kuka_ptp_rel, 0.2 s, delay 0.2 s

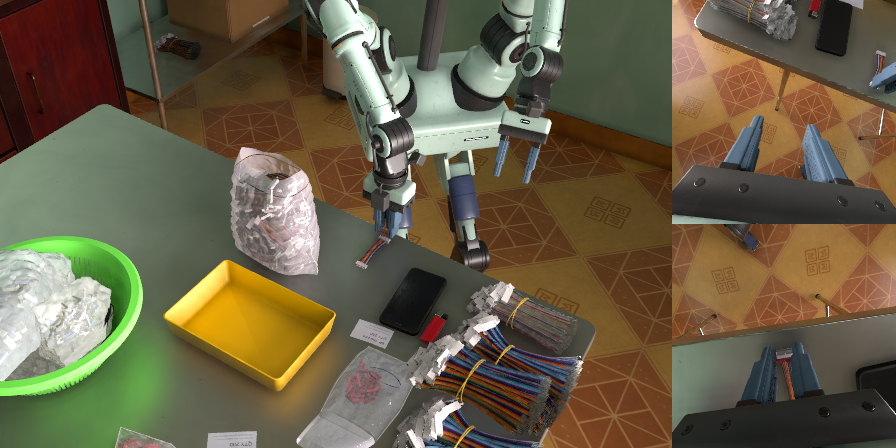R joints 19 23 20 106 -38 48 68, 357 -236 31, 0 0 -100, 71 71 0, 21. L joints -75 18 -59 126 31 11 130, 357 24 130, 46 -33 -83, -58 -82 0, 49. Torso joints 260. Camera 1445 -579 1029, -74 16 -66, 21 98 1

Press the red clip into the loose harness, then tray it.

R: PTP_REL {A1 -0.07, A2 0.10, A3 -0.19, A4 0.40, A5 -0.26, A6 -0.48, A7 0.31}
R: GRIP(13.6)
L: PTP_REL {A1 -0.05, A2 -0.01, A3 -0.04, A4 0.03, A5 -0.02, A6 -0.01, A7 0.02}
